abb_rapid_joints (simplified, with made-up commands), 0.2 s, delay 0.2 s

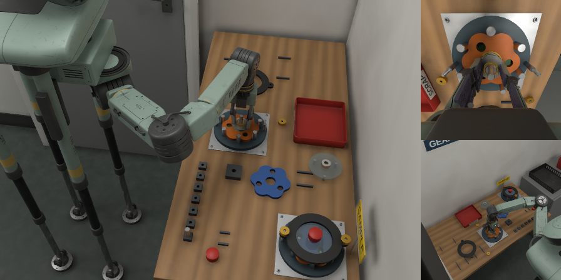R joints 53 105 -84 123 -74 88 -18, 615 74 54, 0 -1 -100, -100 1 0, 36. Torso joints 593. Base. Camera 666 -957 1140, -10 65 -76, 99 15 0
MoveAbsJ [52.5,104.9,-83.5,123.0,-74.3,87.5,-18.4], v10, fine, tool0;
g_MoveTo 36.0;
Set_torso [592.8];
Set_base [0.0,0.0,0.0];

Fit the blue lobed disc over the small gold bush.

MoveAbsJ [52.7,106.5,-80.4,121.7,-71.2,89.5,-19.1], v150, fine, tool0;
Set_base [-0.1,-0.2,0.0];
